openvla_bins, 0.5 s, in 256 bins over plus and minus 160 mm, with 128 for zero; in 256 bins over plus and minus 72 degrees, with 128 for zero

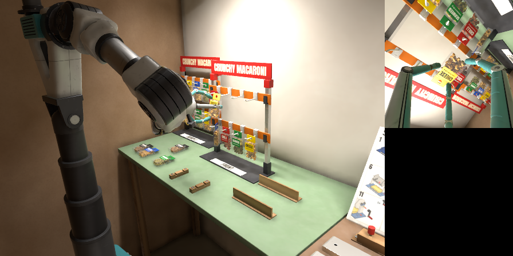R 90 -89 1163, 70 -3 71, -71 -7 70, 73, tips 0 -32 201, 48 27 200, -37 21 200. Base. Camera 572, -6 -95 -32

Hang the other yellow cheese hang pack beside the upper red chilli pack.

134 126 130 129 129 126 85 128 128 128 128 128 128 128 128 128 128 128 128
